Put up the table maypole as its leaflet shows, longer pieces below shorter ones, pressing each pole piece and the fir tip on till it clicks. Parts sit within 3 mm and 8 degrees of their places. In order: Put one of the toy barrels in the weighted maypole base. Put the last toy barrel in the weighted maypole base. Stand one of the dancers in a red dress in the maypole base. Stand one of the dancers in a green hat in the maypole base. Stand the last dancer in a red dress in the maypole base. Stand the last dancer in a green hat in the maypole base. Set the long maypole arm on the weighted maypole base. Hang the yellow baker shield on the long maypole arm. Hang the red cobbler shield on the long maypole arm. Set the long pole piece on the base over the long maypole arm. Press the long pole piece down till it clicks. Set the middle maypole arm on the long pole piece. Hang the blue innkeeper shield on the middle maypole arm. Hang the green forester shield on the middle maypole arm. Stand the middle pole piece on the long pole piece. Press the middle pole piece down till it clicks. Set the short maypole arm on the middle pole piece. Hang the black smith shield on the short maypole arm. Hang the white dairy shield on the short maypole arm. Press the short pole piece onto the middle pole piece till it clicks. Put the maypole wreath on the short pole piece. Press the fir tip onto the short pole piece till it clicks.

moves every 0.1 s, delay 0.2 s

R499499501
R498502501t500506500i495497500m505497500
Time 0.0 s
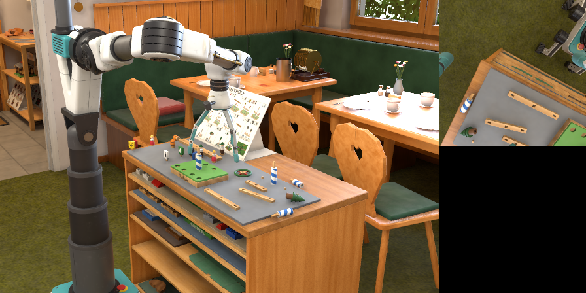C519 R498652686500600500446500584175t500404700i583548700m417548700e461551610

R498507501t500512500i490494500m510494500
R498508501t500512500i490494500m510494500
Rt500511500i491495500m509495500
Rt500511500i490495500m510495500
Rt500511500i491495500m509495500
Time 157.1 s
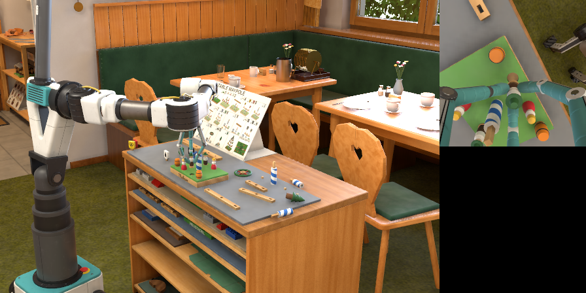C519 R470696777500600500409500541013t500488699i512507699m489507699e467622688

hold
hold
hold
R499500500500500501500
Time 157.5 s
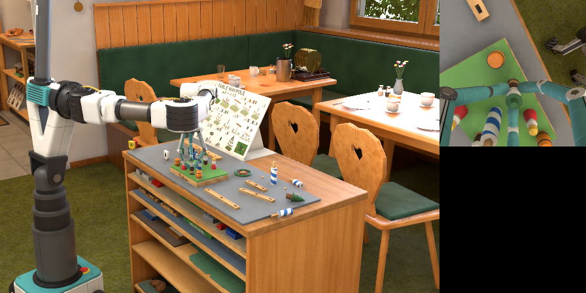C519 R470699776501600500409500540013t500488699i512507699m489507699e467622688

R499502500
R500504500501500501500
R499504500
R499504500
R499504500
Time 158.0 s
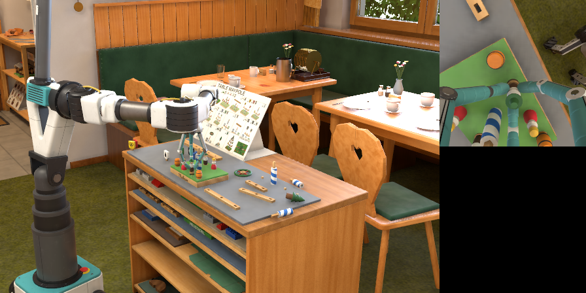C519 R470700776499600501409499540013t500488699i512507699m489507699e466622687

R499504500
R499505500
R498504500
hold
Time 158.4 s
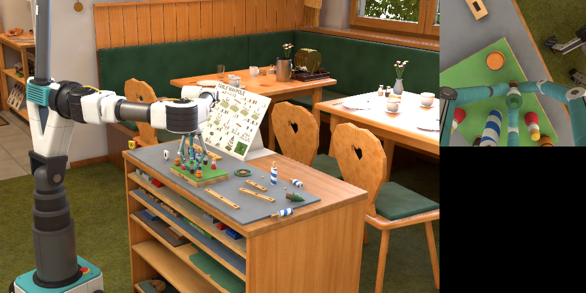C519 R471702776499600501409499540013t500488699i512507699m489507699e466623687

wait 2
Rt500507498i489495496m511494496
Rt500503499i496498498m504498498
Rt500499500i501500500m499500500
Rt500499500i501500500m499501500
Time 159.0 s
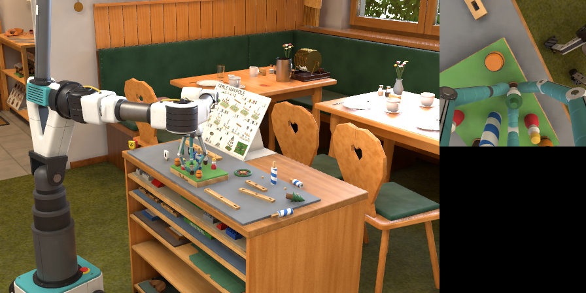C519 R470703776499600501409499540014t500488699i512507699m488507699e466623687

Rt500498500i501501500m499501500
Rt500498500i502501500m498501500
Rt500494500i504503500m496502500
Rt500489500i509505500m491505500
Rt500488500i509505500m490505500
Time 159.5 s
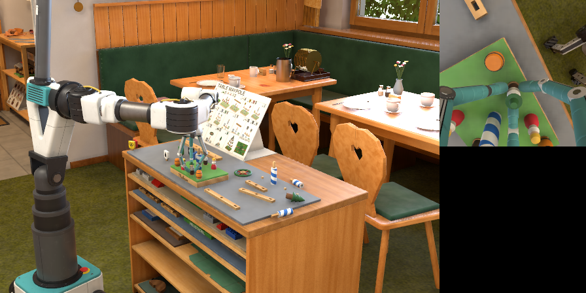C519 R470703776499600501409499540020t500485699i515508699m486509699e466623687

hold
hold
hold
hold
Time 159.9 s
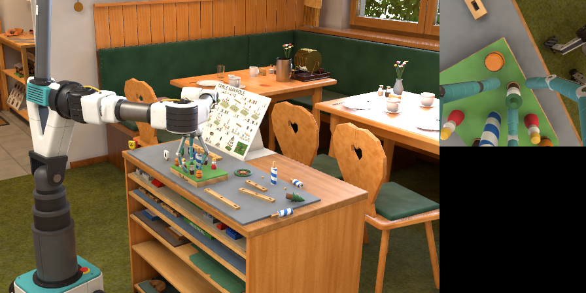C519 R470703777499600501409499540043t500472699i524514699m475514699e466623687

hold
R499498500
hold
R499497500
R499489500
R499478500
R501462496500497500500
R505452489500492500500
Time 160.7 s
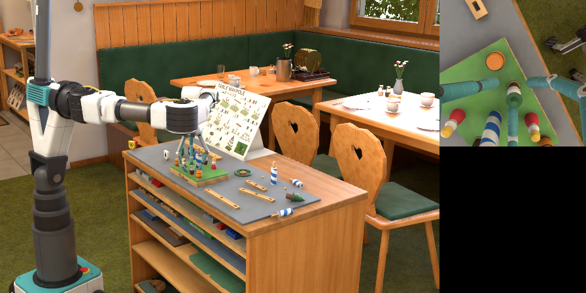C519 R471700777499600501409499540044t500472699i524514699m475514699e466623687

R516461470500482500500
R527479451499472500500
R535499437499465499500
R538511431500461499500
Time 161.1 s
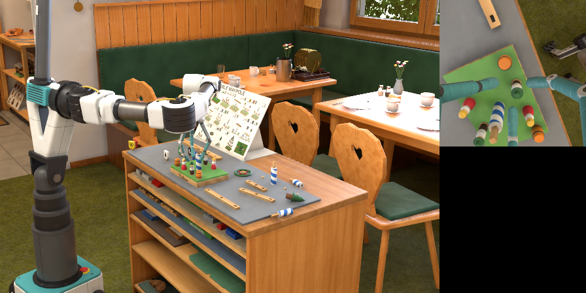C519 R475688769499600501403499525044t500472699i524514699m475514699e463621680

R539519430500460499500e464513454
R538524431500460499500e466514460
R536529436499461498500
R532533443499463498500
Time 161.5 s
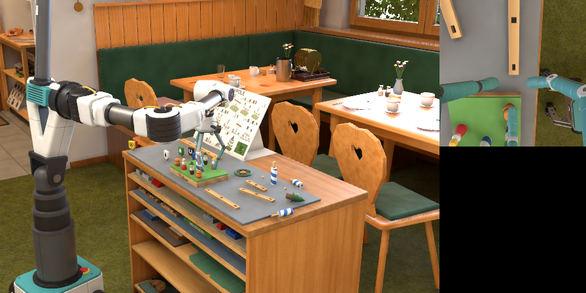C519 R488693747499600501402499481044t500472699i524514699m475514699e451625665

R523533458499470498500
R514530473499478499500
R506521487499487499500
hold
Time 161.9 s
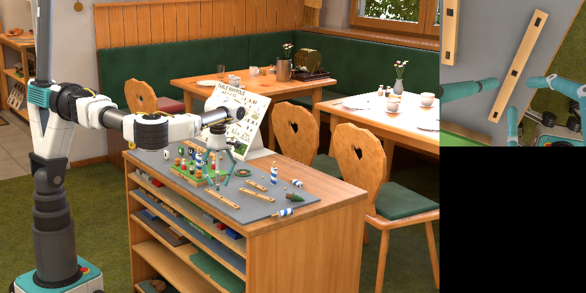C519 R497704731500600501414500448044t500472699i524514699m475514699e445627658

hold
hold
hold
R499498500
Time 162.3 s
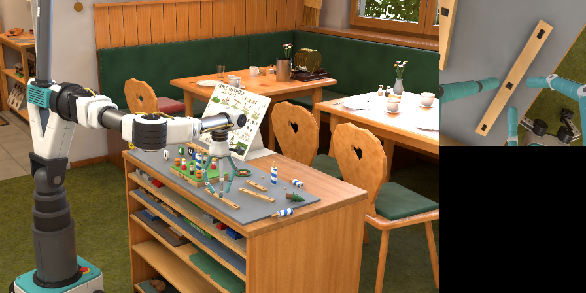C519 R498707730500600500417500444044t500472699i524514699m475514699e444627658

hold
R499501500
R499507501
R498512501
R498514501
R498511500
R498507500
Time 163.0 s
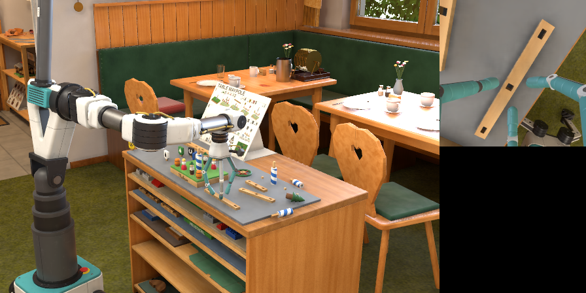C519 R498710730500600500417500444044t500472699i524514699m475514699e445627658

hold
hold
hold
R499498500t500502500i498499500m502499500
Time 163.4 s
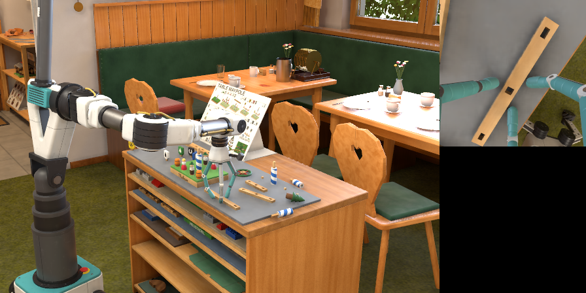C519 R498713730500600500417500444044t500472699i524514699m475514699e445627659

Rt500507500i494496500m506496500
Rt500501500i499499500m501499500
Rt500505498i493496498m507496498
Rt500503500i497499500m503499500
Rm503498501
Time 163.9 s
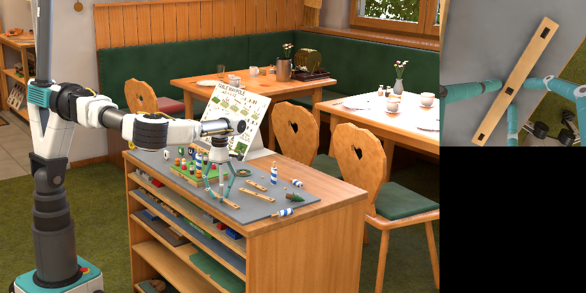C519 R498713730500600500417500444036t500475699i521512699m479512699e445627659

Rt500502501i498499501m502499501
Rt500501499i498499499m502499499
Rt500505498i493496497m507496497
Rt500506498i492495497m508495497
Rt500507498i493495498m507495498
